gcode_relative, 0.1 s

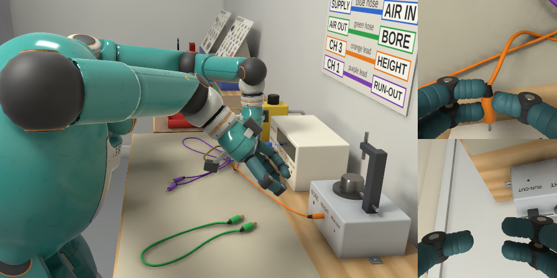R 468 -369 176, 71 -22 -67, 28 96 -3, 23, tips 0 -20 129, 12 20 130, -12 20 130. L 505 21 70, 4 -3 -100, 24 97 -2, 4, tips 0 12 129, 12 -9 130, -12 -9 130. Base. Camera 236 -1039 512, 13 93 -34, 99 -13 2

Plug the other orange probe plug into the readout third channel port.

T1 G91 G1 X0.0 Y0.0 Z0.0 A0.0 B0.0 C0.0 S23.3
T2 G91 G1 X10.3 Y-0.9 Z-8.8 A-0.1 B0.1 C1.8 S0.0
